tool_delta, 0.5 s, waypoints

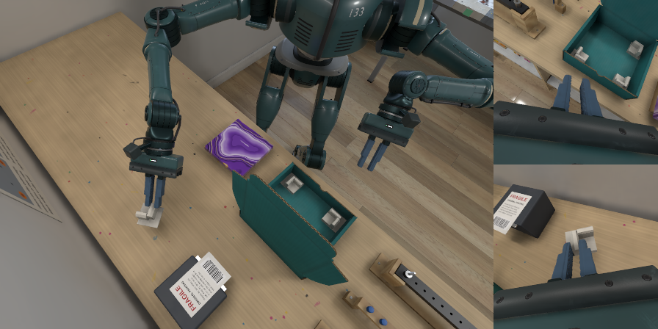R -195 607 221, -13 63 -76, -98 3 19, 12. L 340 571 320, -29 70 -65, -91 0 40, 16. Base. Camera 710, 5 88 48, 100 -5 0

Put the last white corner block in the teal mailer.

R456348400486494525496 L500500500 B500500500
